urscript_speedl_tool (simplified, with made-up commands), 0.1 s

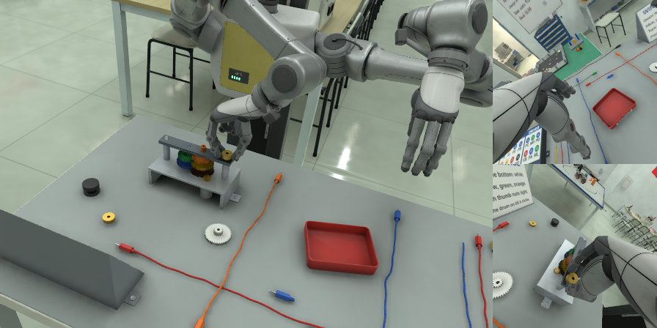R 14 523 713, 0 100 0, -92 0 39, 20, tips 15 31 134, 26 67 135, 7 67 136, -11 43 71. L 348 402 614, 0 100 0, 27 0 96, 104, tips 9 10 133, 25 -112 135, 6 -113 135, -11 -113 131. Camera 648, 7 61 79, 99 -11 0

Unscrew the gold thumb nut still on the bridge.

right: speedl(in_tool([0.000, -0.001, 0.000, 0.00, 0.00, 0.00]), a=5)
right: rq_move(250)
right: set_thumb([0.000, 0.000, 0.000])
right: set_index([0.000, 0.000, 0.000])
right: set_middle([0.000, 0.000, 0.000])
right: set_ring([0.000, 0.000, -0.010])
left: speedl(in_tool([-0.001, 0.000, 0.000, 0.00, 0.00, 0.00]), a=5)
left: rq_move(0)
left: set_thumb([0.000, 0.000, 0.000])
left: set_index([0.000, 0.000, 0.000])
left: set_middle([0.000, 0.000, 0.000])
left: set_ring([0.000, 0.000, 0.000])
